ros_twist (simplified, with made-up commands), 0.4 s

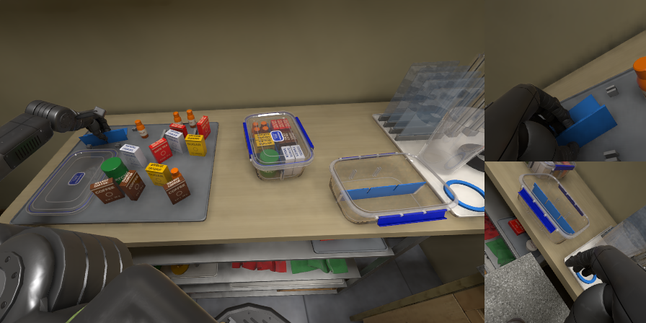R 458 -397 1023, 0 0 -100, 50 86 0, 96, tips 15 -12 123, 21 106 124, 4 106 125, -13 107 122, -28 104 102. L 288 799 902, 14 15 -98, -65 -73 -21, 16, tips 15 -31 124, 22 -62 125, 4 -63 125, -13 -63 121, -28 -65 110. Base. Head 34 43. Camera 96 47 1342, 56 40 -73, 55 -83 -4

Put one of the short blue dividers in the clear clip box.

right_twist: {linear: {x: 0.000, y: 0.000, z: 0.000}, angular: {x: 0.00, y: 0.00, z: 0.00}}
right_gripper: {position: 0.096}
right_thumb: {thumb_x: 0.000, thumb_y: 0.000, thumb_z: 0.000}
right_index: {index_x: 0.000, index_y: 0.000, index_z: 0.000}
right_middle: {middle_x: 0.000, middle_y: 0.000, middle_z: 0.000}
right_ring: {ring_x: 0.000, ring_y: 0.000, ring_z: 0.000}
right_little: {little_x: 0.000, little_y: 0.000, little_z: 0.000}
left_twist: {linear: {x: 0.005, y: -0.004, z: 0.000}, angular: {x: 0.00, y: 0.00, z: 0.00}}
left_gripper: {position: 0.017}
left_thumb: {thumb_x: 0.000, thumb_y: 0.000, thumb_z: 0.000}
left_index: {index_x: 0.000, index_y: 0.000, index_z: 0.000}
left_middle: {middle_x: 0.000, middle_y: 0.000, middle_z: 0.000}
left_ring: {ring_x: 0.000, ring_y: 0.000, ring_z: 0.000}
left_little: {little_x: 0.000, little_y: 0.000, little_z: 0.000}
cmd_vel: {linear: {x: 0.000, y: 0.000}, angular: {z: 0.000}}
head: {pan: 0.00, tilt: 0.00}
